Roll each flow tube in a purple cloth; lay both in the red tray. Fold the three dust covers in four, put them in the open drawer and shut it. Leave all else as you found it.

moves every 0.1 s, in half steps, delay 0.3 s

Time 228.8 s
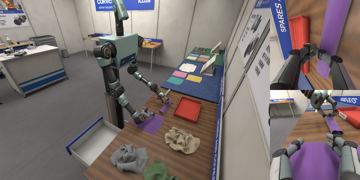C533 R531715483551531580584500446060t500461646i512537646m488537646e455637461 L582713511564564459446577535000t500504644i512496647m488496646e486638574

L498514501
L501512502
L501506502t500501500m500501500
L498506501t500498499i500506499m500503499
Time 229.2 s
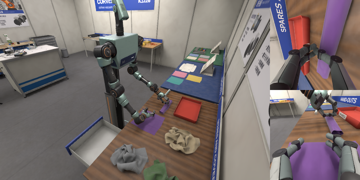C533 R531715483551531580584500446060t500461646i512537646m488537646e455637461 L582714511564564459446577535000t500504644i512496646m488496646e486638574

L500506500t500493497i500510497m500507497
L503504497t500490495i500512495m500509495
L509502495i500512495m500509495
L512500491
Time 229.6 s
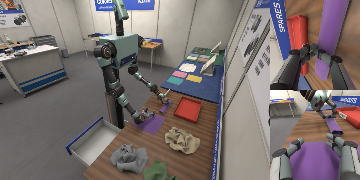C533 R531715483551531580584500446060t500461646i512537646m488537646e455637461 L582716511565564459446577535000t500503644i512497646m488496647e487639573

L514500492
L514500492
L512500493
L512500491
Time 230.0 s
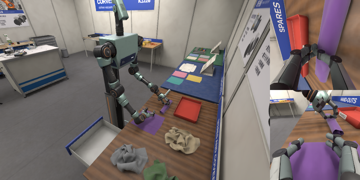C533 R531715483551531580584500446060t500461646i512537646m488537646e455637461 L584717510565564459446577535000t500502643i512499647m488498646e489639572

L512498491
L512500493
L514500492
L513500490
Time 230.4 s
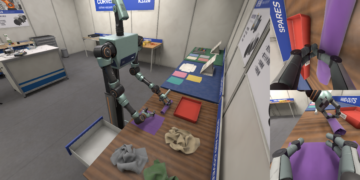C533 R531715483551531580584500446060t500461646i512537646m488537646e455637461 L587717507564564459446577535000t500502643i512499647m488498646e492639570

L513500490
L514500492
L512502493
L512500493
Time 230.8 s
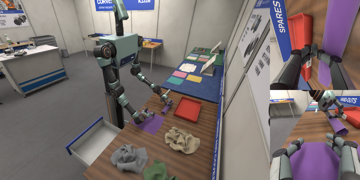C533 R531715483551531580584500446060t500461646i512537646m488537646e455637461 L590716506564564459446577535000t500502643i512499647m488498646e495639568

L512500493
L512500493
L512500493
L509500495
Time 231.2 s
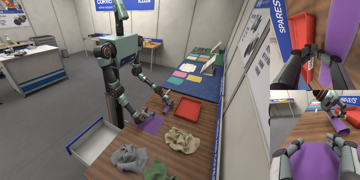C533 R531715483551531580584500446060t500461646i512537646m488537646e455637461 L594716503564564459446576535000t500502643i512499647m488498646e498640566

hold
hold
hold
hold
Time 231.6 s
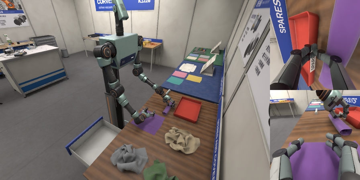C533 R531715483551531580584500446060t500461646i512537646m488537646e455637461 L596716502564564459446576535000t500502643i512499647m488498646e501639565

hold
L497492503
L495484504
L494478502
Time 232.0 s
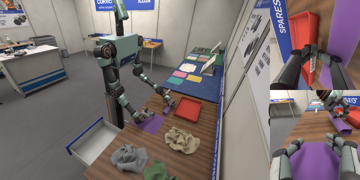C533 R531715483551531580584500446060t500461646i512537646m488537646e455637461 L596716502564564459446576535000t500502643i512499647m488498646e501639565

L494480502
L496486501
Lt500498500i500502498m500503499
Lt500501501i500499499m500501500
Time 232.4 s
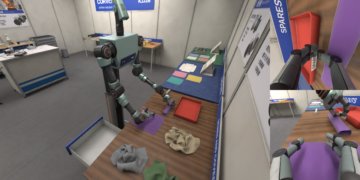C533 R531715483551531580584500446060t500461646i512537646m488537646e455637461 L596714502564565459446576535000t500502643i512499647m488498646e499640566

Lt500503501i500498500m500499501
Li500499500m500499500
L499496503503500503500t500505501i500496500m500496500
L495494504510500513500t500517502i500483501m500484501
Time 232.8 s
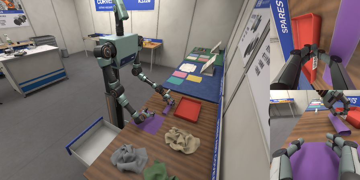C533 R531715483551531580584500446060t500461646i512537646m488537646e455637462 L595712502564564459446577535000t500503644i512497647m488497646e498639566

L491492504512500519500t500526502i500474501m500471501
L491492504512500521500t500527500i500471500m500476500
L491492505515500522500t500521499i500478499m500479499
L493492505514500520500i500488499
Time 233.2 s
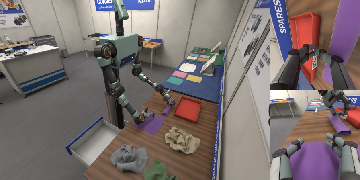C533 R531715483551531580584500446060t500461646i512537646m488537646e455637462 L595712503561569461442573537001t500510645i512492647m488492647e499639566

L491494505512500521500
L490496506513500523500t500505500
L491496505515500522500
L493494503514500520500
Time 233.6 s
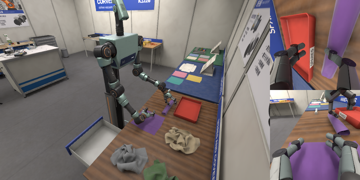C533 R531715483551531580584500446060t500461646i512537646m488537646e455637461 L593711504550581469432559544055t500536645i512464647m488465647e501639564

L493492503512500521500t500501500
L491492505513500523500t500499500
L491494505515500522500
L491494505514500520500
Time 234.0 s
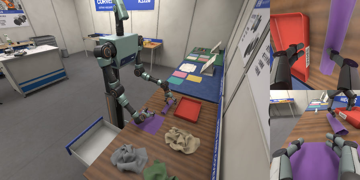C533 R531715483551531580584500446060t500461646i512537646m488537646e455637462 L591711505534592479423540550061t500541645i512462647m488462647e507639560

L491494504512500521500t500499500
L493494505512500521500
L493494505514500520500
L491494505515500522500
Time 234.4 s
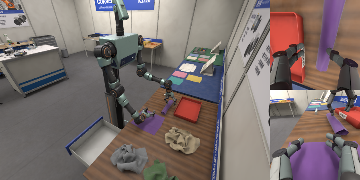C533 R531715483551531580584500446060t500461646i512537646m488537646e455637462 L589710506520597488418523553061t500540645i512462647m488462647e512638557

L493494503511500517500
hold
hold
L496498501500500500500
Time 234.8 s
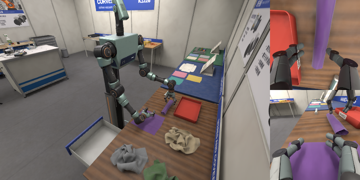C533 R531715483551531580584500446060t500461646i512537646m488537646e455637462 L587709507503600498416504554060t500539645i512462647m488462647e520635552

hold
L497504503
L493512505500502500500
L490518506
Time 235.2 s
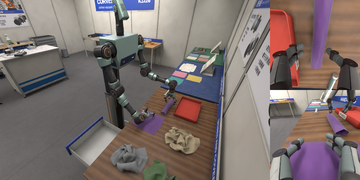C533 R531715483551531580584500446060t500461646i512537646m488537646e455637462 L587709507500600500416500554060t500539645i512462647m488462647e522634551

L490518506500502500500
L488518507500504500500
L488518507
L489518504499502498500
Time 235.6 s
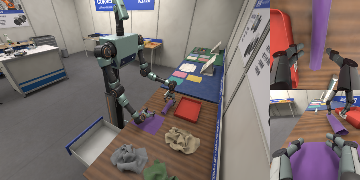C533 R531715483551531580584500446060t500461646i512537646m488537646e455637462 L586711508500600500417500555060t500539645i512462647m488462647e521634551

L494516502
L498514501
L500512500500500500500
L500514500
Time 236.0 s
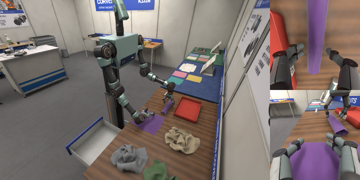C533 R531715483551531580584500446060t500461646i512537646m488537646e455637462 L583716509500600500418500557060t500539645i512462647m488462647e520635552

L501512502
L497514503
L496514501
L498510501
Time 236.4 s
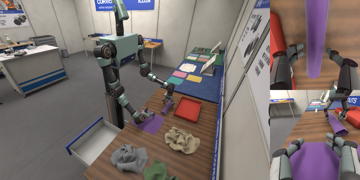C533 R531715483551531580584500446060t500461646i512537646m488537646e455637462 L584720509500600500418500557060t500539645i512462647m488462647e521634551

hold
hold
hold
hold
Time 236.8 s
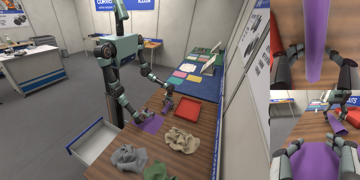C533 R531715483551531580584500446060t500461646i512537646m488537646e455637462 L583722509500600500418500557060t500539645i512462647m488462647e522634551

Lt500495500i500505500m500505500
hold
Lt500495500i500505500m500505500
Lt500495500i500505500m500505500
Lt500495500i500506500m500505500
Lt500495500i500506500m500505500
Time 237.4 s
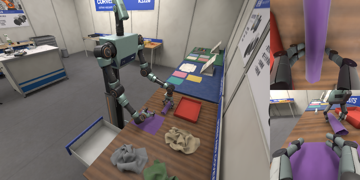C533 R531715483551531580584500446060t500461646i512537646m488537646e455637462 L583722509500600500418500557054t500536645i512465647m488465647e522634551

Lt500495500i500506500m500506500
Lt500495500i500506500m500506500
Lt500495500i500506500m500506500
Lt500495500i500506500m500506500
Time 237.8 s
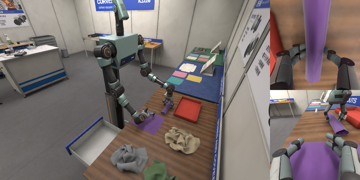C533 R531715483551531580584500446060t500461646i512537646m488537646e455637462 L583722509500600500418500557043t500531646i512471647m488470647e522634551

Lt500495500i500506500m500506500
Lt500495500i500506500m500506500
Lt500494499i500507499m500506499
Lt500498499i500508499m500507499
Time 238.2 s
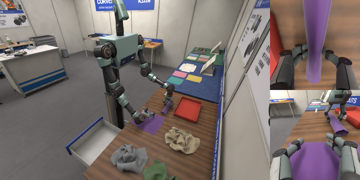C533 R531715483551531580584500446060t500461646i512537646m488537646e455637462 L583722509500600500418500557030t500525646i512478647m488477647e522634551

Li500508499m500508499
Li500503499
Lt500498499m500508499
Lm500508499
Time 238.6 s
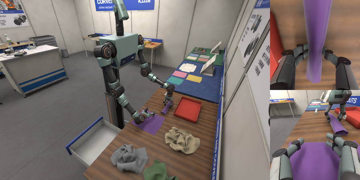C533 R531715483551531580584500446060t500461646i512537646m488537646e455637462 L583722509500600500418500557028t500525646i512480648m488479648e522634551

Lt500493498i500507498m500506498
Lt500488497i500511497m500509496
Lt500483495i500514496m500512495
Li500513495
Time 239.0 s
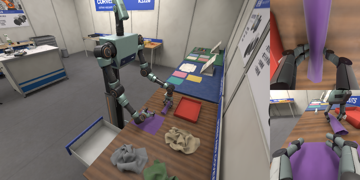C533 R531715483551531580584500446060t500461646i512537646m488537646e455637462 L583722509500600500418500557028t500527646i512482647m488483648e522634551

Li500511496
Lm500511496
Lt500499500i500501500m500502500
Lt500494498i500504498m500505498
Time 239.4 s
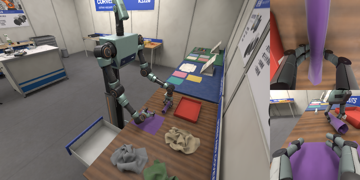C533 R531715483551531580584500446060t500461646i512537646m488537646e455637462 L583722509500600500418500557020t500523645i512486647m488485647e522634551

Lt500489497i500508497m500509497
Lt500486495i500510496m500511495
Lm500511496
Lt500487496
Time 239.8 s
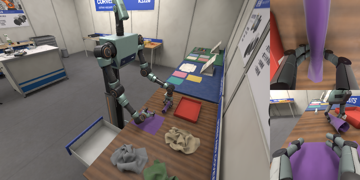C533 R531715483551531580584500446060t500461646i512537646m488537646e455637462 L583723509500600500418500557021t500524645i512486647m488485647e522634551

hold
hold
L498492501
L498486501
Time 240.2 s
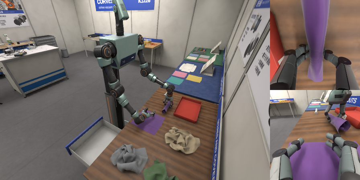C533 R531715483551531580584500446060t500461646i512537646m488537646e455637462 L583722509500600500418500557019t500522645i512487646m488485647e522634551

L498484501
L498484501
L498484501
L498484501
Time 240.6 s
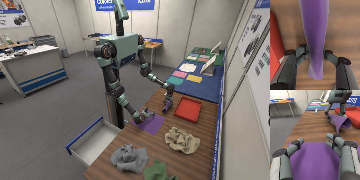C533 R531715483551531580584500446060t500461646i512537646m488537646e455637462 L584721509500600500418500557018t500522645i512488646m488485647e522634551

L501478502t500489496i500507498m500512496
L505470502
L507468502t500494498i500504499m500508497
L507466502t500495499i500504499m500506498
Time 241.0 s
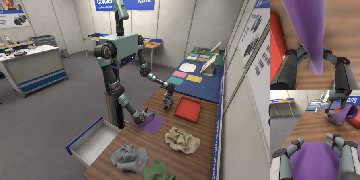C533 R531715483551531580584500446060t500461646i512537646m488537646e455637462 L584718509500600500418500557013t500519644i512492644m488486646e521635552

L506468504m500506498
L508468503t500496499
L507468502t500495499i500503500m500505499
L506466500m500505499
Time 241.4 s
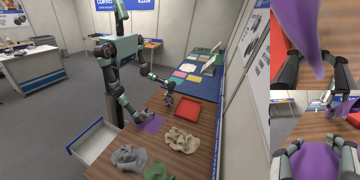C533 R531715483551531580584500446060t500461646i512537646m488537646e455637462 L585712509500600500418500557000t500511642i512497643m488494644e520635553

L507468502i500504499m500506499
L507468502t500494498i500505498m500506498
L505468502m500507498
L505470502i500505498
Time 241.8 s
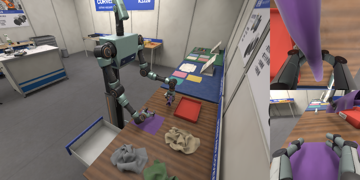C533 R531715483551531580584500446060t500461646i512537646m488537646e455637462 L587705510500600500418500557000t500510642i512497644m488495644e521635553

L503480501
Lt500494498i500506498
hold
Lt500493498m500507497
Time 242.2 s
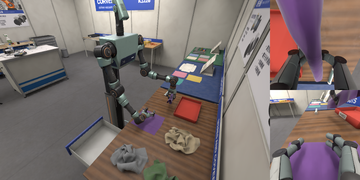C533 R531715483551531580584500446060t500461646i512537646m488537646e455637462 L589699510500600500418500557000t500510643i512498644m488496645e522635553

hold
Li500506498
hold
hold
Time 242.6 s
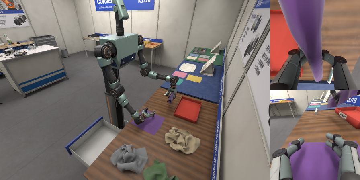C533 R531715483551531580584500446060t500461646i512537646m488537646e455637462 L589698510500600500418500557000t500510643i512498644m488497645e522635553

Lt500492497m500508497
hold
Li500507497
B502501500
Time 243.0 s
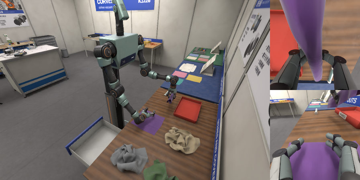C533 R531715483551531580584500446060t500461646i512537646m488537646e455637462 L589698510500600500418500557000t500510643i512498645m488497645e522635553

B503502500
L501498502 B504502500
B505503500
B507504500
L498498501 B508504500
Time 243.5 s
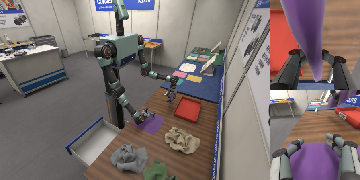C533 R532715483551531580584500446060t500461646i512537646m488537646e456637462 L590698510500600500418500557000t500510643i512498645m488497646e523635553

B508505500
B508505500
B509505500
B509505500
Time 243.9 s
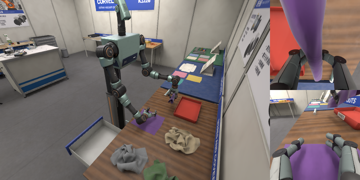C533 R535715482551531580584500446060t500461646i512537646m488537646e459637461 L593698510500600500418500557000t500510643i512498645m488497646e526635553

B509505499
B508504499
B507504500
B506504500
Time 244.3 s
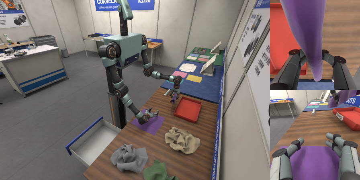C533 R540715482551531580584500446060t500461646i512537646m488537646e463637461 L598698510500600500418500557000t500510643i512498645m488497646e530635553

B506503500
B505502500
B503502500
hold
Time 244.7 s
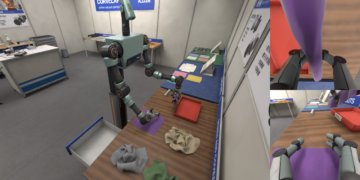C533 R543715482552531580584500446060t500461646i512537646m488537646e467637461 L601698509500600500418500557000t500510643i512498645m488497646e534635553

hold
B501501500
B503502500
B504502500
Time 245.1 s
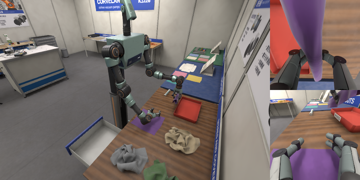C533 R545715482552531580584500446060t500461646i512537646m488537646e469637461 L603698509500600500418500557000t500510643i512498645m488497646e536635553

B505503500
B506504500
B508504500
B508504500
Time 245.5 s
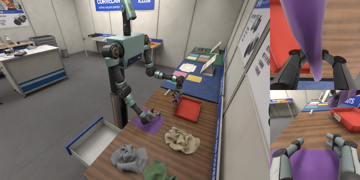C533 R546715482552531580584500446060t500461646i512537646m488537646e470637461 L604698509500600500418500557000t500510643i512498645m488497646e537635553

B508505500
B509505500
B509505500
B508505500
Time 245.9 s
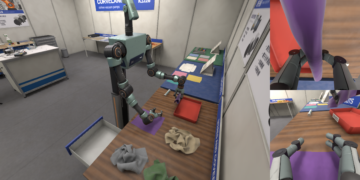C533 R550715482552531580584500446060t500461646i512537646m488537646e473637460 L608698509500600500418500557000t500510643i512498645m488497646e541635552

B508505500
B508504500
B507503499
B505503499
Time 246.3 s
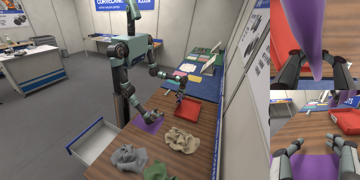C533 R554715481552531580584500446060t500461646i512537646m488537646e478637460 L612698508500600500418500557000t500510643i512498645m488497646e545635552

B504503500
B503502500
B502501500
hold
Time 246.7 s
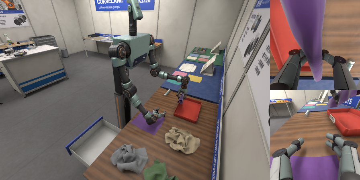C533 R557715481552531580584500446060t500461646i512537646m488537646e481637460 L616698508500600500418500557000t500510643i512498645m488497646e548635552

B502501500
B503502500
hold
hold
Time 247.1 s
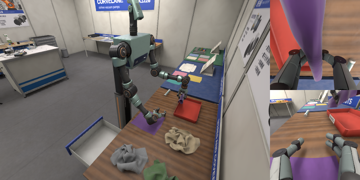C533 R558715481552531580584500446060t500461646i512537646m488537646e482637460 L616698508500600500418500557000t500510643i512498645m488497646e549635552

hold
hold
hold
hold
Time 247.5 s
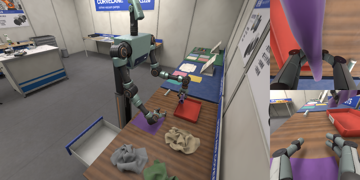C533 R560715481552531580584500446060t500461646i512537646m488537646e483637460 L618698508500600500418500557000t500510643i512498645m488497646e551635552

hold
hold
hold
hold
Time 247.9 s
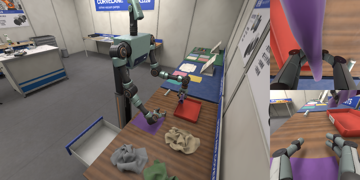C533 R559715481552531580584500446060t500461646i512537646m488537646e483637460 L617698508500600500418500557000t500510643i512498645m488497646e550635552

R496496501e491508505 L496496501e502506499
Re483518511 Le502514499
Re480526514 Le502520499
Re479530517 L498496501e502524499
